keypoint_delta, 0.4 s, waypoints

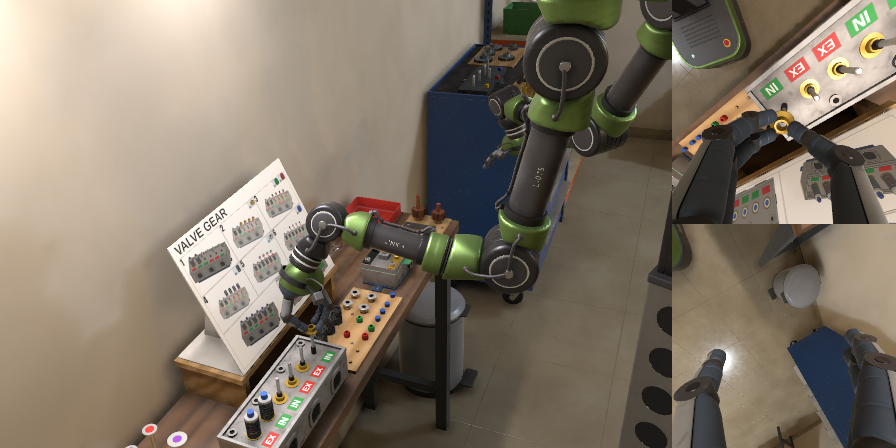R 438 908 1800, -12 96 26, -67 -27 69, 126, tips 0 -75 146, 12 74 147, -12 74 147. L -122 865 1105, 4 100 3, -92 5 -38, 11, tips 0 12 144, 12 -16 147, -12 -15 147. Base. Camera 1867, -4 50 87, 100 8 0

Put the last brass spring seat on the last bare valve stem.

R500500502502499497501502497 L500513501509499504489500496t500487495i500514495m500513495 B500500500
